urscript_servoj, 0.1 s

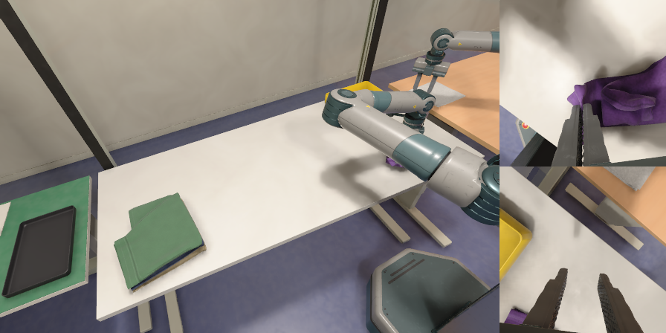R joints 95 48 -91 94 -87 92 -69, 642 -323 128, 0 0 -100, -91 -41 0, 44. L joints 96 15 -103 118 -85 81 -38, 433 13 52, -8 9 -99, 63 -77 -12, 3. Torso joints 637. Base. Camera -36 863 886, 65 -26 -71, -46 -88 -9
servoj([1.6502, 0.8448, -1.5933, 1.6373, -1.5186, 1.6043, -1.2011]) # right
rq_move(167) # right
servoj([1.6690, 0.2578, -1.8021, 2.0677, -1.4920, 1.4168, -0.6712]) # left
rq_move(248) # left
set_torso([0.637])
set_base([0.000, 0.000, 0.0000])

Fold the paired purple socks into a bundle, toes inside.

servoj([1.6765, 0.1895, -1.7949, 1.9388, -1.3946, 1.4824, -0.7423]) # left
rq_move(252) # left
